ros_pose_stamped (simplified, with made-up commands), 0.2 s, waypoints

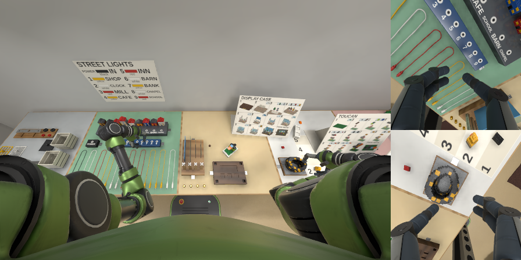R 301 -653 154, -2 -2 -100, -84 -54 3, 64, tips 0 -41 146, 12 40 147, -12 40 147. L 451 339 152, 0 0 -100, 74 -67 0, 24, tips 0 21 146, 12 -20 147, -12 -20 147. Base. Head 0 59. Camera 100 -2 890, 51 0 -86, 0 -100 0
right_pose: {position: {x: 0.3007, y: -0.6525, z: 0.1536}, orientation: {x: 0.877, y: -0.480, z: -0.005, w: 0.012}}
right_gripper: {position: 0.0640}
right_thumb: {thumb_x: 0.0000, thumb_y: -0.0411, thumb_z: 0.1455}
right_index: {index_x: 0.0115, index_y: 0.0400, index_z: 0.1470}
right_middle: {middle_x: -0.0115, middle_y: 0.0400, middle_z: 0.1469}
left_pose: {position: {x: 0.4514, y: 0.3387, z: 0.1518}, orientation: {x: 0.914, y: 0.405, z: -0.002, w: 0.000}}
left_gripper: {position: 0.0242}
left_thumb: {thumb_x: 0.0000, thumb_y: 0.0211, thumb_z: 0.1460}
left_index: {index_x: 0.0115, index_y: -0.0203, index_z: 0.1468}
left_middle: {middle_x: -0.0115, middle_y: -0.0201, middle_z: 0.1470}
base: {forward: 0.0000, left: 0.0000, turn_left: 0.000}
head: {pan: 0.001, tilt: 1.030}

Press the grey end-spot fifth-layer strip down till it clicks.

right_pose: {position: {x: 0.2934, y: -0.6439, z: 0.1620}, orientation: {x: 0.877, y: -0.481, z: -0.008, w: 0.009}}
right_gripper: {position: 0.0660}
right_thumb: {thumb_x: 0.0000, thumb_y: -0.0418, thumb_z: 0.1454}
right_index: {index_x: 0.0115, index_y: 0.0413, index_z: 0.1470}
right_middle: {middle_x: -0.0115, middle_y: 0.0413, middle_z: 0.1468}
left_pose: {position: {x: 0.4513, y: 0.3389, z: 0.1517}, orientation: {x: 0.914, y: 0.405, z: -0.002, w: 0.001}}
left_gripper: {position: 0.0243}
left_thumb: {thumb_x: 0.0000, thumb_y: 0.0205, thumb_z: 0.1459}
left_index: {index_x: 0.0115, index_y: -0.0198, index_z: 0.1467}
left_middle: {middle_x: -0.0115, middle_y: -0.0204, middle_z: 0.1468}
base: {forward: 0.0000, left: 0.0001, turn_left: 0.000}
